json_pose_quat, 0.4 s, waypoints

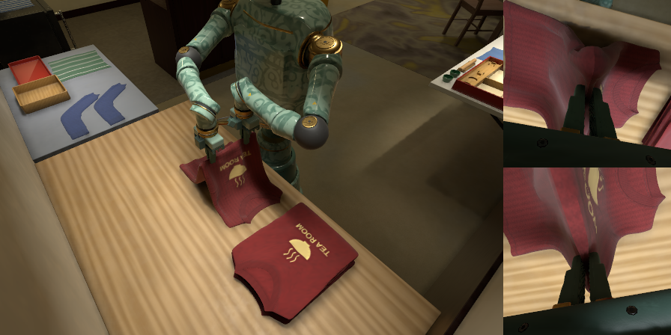R 443 132 208, 1 0 -100, 1 100 0, 7. L 289 131 209, -1 -1 -100, 1 100 -1, 7. Base. Camera 810 785 949, -44 -52 -73, -77 64 0
{"right": {"position": [0.443, 0.132, 0.208], "rotation": [0.004, 0.007, 1.000, -0.001], "gripper": 0.007}, "left": {"position": [0.289, 0.131, 0.209], "rotation": [0.004, -0.007, -1.000, 0.003], "gripper": 0.007}, "base": [0.000, 0.000, 0.000]}

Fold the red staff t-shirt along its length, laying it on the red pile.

{"right": {"position": [0.442, 0.153, 0.249], "gripper": 0.006}, "left": {"position": [0.290, 0.152, 0.249], "rotation": [0.004, -0.007, -1.000, 0.000], "gripper": 0.006}}
